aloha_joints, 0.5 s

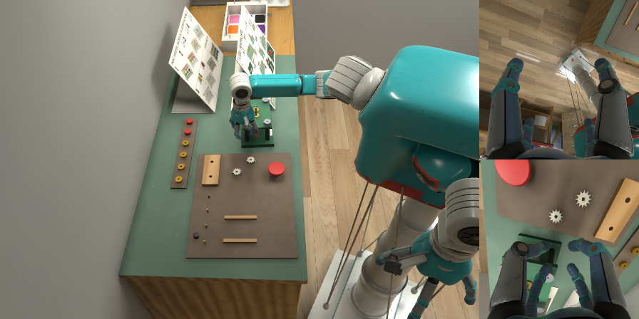R joints -45 20 59 107 48 -98 37, -55 -633 135, -1 0 -100, -3 -100 0, 41, tips 0 -27 123, 27 0 123, 0 27 123, -27 0 123. L joints 106 25 -65 79 -74 102 -11, 418 -6 507, 0 0 -100, 0 -100 0, 126, tips 0 73 123, 73 0 123, 0 -73 123, -73 0 123. Torso joints 663. Base. Camera 782 -120 1165, -53 -35 -77, -48 87 -6
[1.846, 0.440, -1.136, 1.382, -1.297, 1.781, -0.191, 1.00, 0.000, 0.073, 0.123, 0.073, 0.000, 0.123, 0.000, -0.073, 0.123, -0.073, 0.000, 0.123, -0.787, 0.346, 1.036, 1.871, 0.844, -1.711, 0.650, 0.33, 0.000, -0.027, 0.123, 0.027, 0.000, 0.123, 0.000, 0.027, 0.123, -0.027, 0.000, 0.123, 0.663, 0.000, 0.000, 0.000]

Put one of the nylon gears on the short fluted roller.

[1.845, 0.440, -1.136, 1.382, -1.297, 1.780, -0.191, 1.00, 0.000, 0.073, 0.123, 0.073, 0.000, 0.123, 0.000, -0.073, 0.123, -0.073, 0.000, 0.123, -0.793, 0.292, 0.892, 1.916, 0.779, -1.613, 0.364, 0.33, 0.000, -0.027, 0.123, 0.027, 0.000, 0.123, 0.000, 0.027, 0.123, -0.027, 0.000, 0.123, 0.663, 0.000, 0.000, 0.000]
